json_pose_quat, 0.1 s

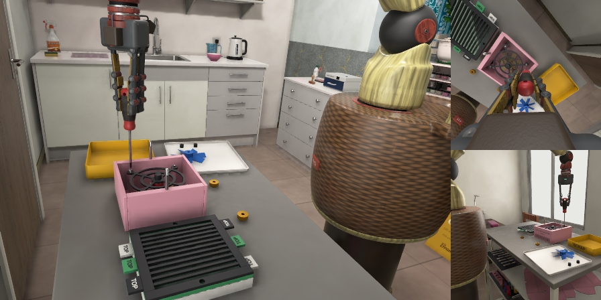R 706 129 245, 0 0 -100, 92 -40 0, 29. Camera 510 848 434, -4 -93 -37, -100 2 7
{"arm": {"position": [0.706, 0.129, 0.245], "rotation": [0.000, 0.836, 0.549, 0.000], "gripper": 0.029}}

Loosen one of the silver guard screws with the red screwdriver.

{"arm": {"position": [0.707, 0.130, 0.245], "rotation": [-0.004, 0.949, 0.314, 0.000], "gripper": 0.021}}
